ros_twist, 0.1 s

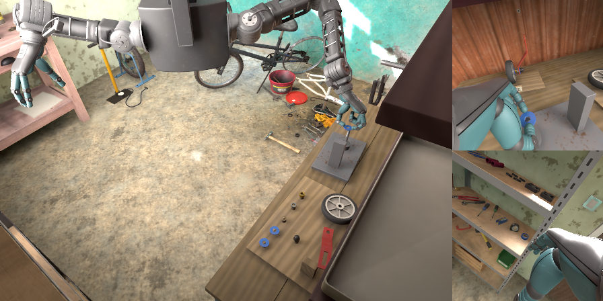R 454 -396 403, 9 12 -99, 85 -53 1, 96, tips 15 -12 123, 21 106 124, 4 106 125, -13 107 122. L 391 585 109, 33 -22 -92, -59 -81 -2, 13, tips 18 -27 107, 18 -65 108, 6 -44 68, -10 -41 60. Base. Camera 1237 128 882, -71 -1 -70, 5 100 -6

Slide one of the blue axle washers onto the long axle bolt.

right_twist: {linear: {x: 0.000, y: 0.000, z: 0.000}, angular: {x: 0.00, y: 0.00, z: 0.00}}
right_gripper: {position: 0.096}
right_thumb: {thumb_x: 0.000, thumb_y: 0.000, thumb_z: 0.000}
right_index: {index_x: 0.000, index_y: 0.000, index_z: 0.000}
right_middle: {middle_x: 0.000, middle_y: 0.000, middle_z: 0.000}
right_ring: {ring_x: 0.000, ring_y: 0.000, ring_z: 0.000}
left_twist: {linear: {x: 0.016, y: 0.026, z: -0.020}, angular: {x: 0.00, y: 0.00, z: 0.00}}
left_gripper: {position: 0.009}
left_thumb: {thumb_x: 0.000, thumb_y: 0.000, thumb_z: 0.000}
left_index: {index_x: 0.000, index_y: 0.000, index_z: 0.000}
left_middle: {middle_x: 0.000, middle_y: 0.000, middle_z: 0.000}
left_ring: {ring_x: 0.000, ring_y: 0.000, ring_z: 0.000}
cmd_vel: {linear: {x: 0.000, y: 0.000}, angular: {z: 0.00}}
